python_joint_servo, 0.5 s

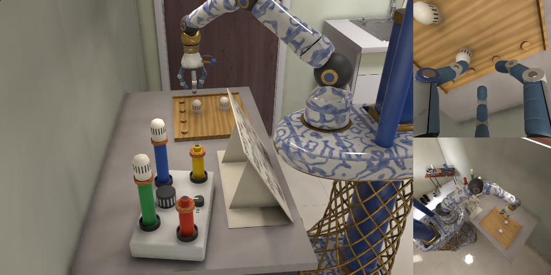R joints 31 48 -19 75 16 60 -86, 477 -376 950, 0 1 -100, 83 55 1, 49, tips 0 -33 147, 28 16 147, -28 16 147. Torso joints 577. Base. Camera 494 1039 1552, -4 -86 -51, -100 6 -3
arm.servo_j([0.543, 0.838, -0.325, 1.315, 0.286, 1.043, -1.499])
arm.gripper.move(0.049)
arm.move_thumb(0.000, -0.033, 0.147)
arm.move_index(0.028, 0.016, 0.147)
arm.move_middle(-0.028, 0.016, 0.147)
torso.move(0.577)
base.move(0.000, 0.000, 0.000)

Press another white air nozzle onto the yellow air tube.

arm.servo_j([0.650, 0.996, -0.301, 1.178, 0.304, 1.013, -1.565])
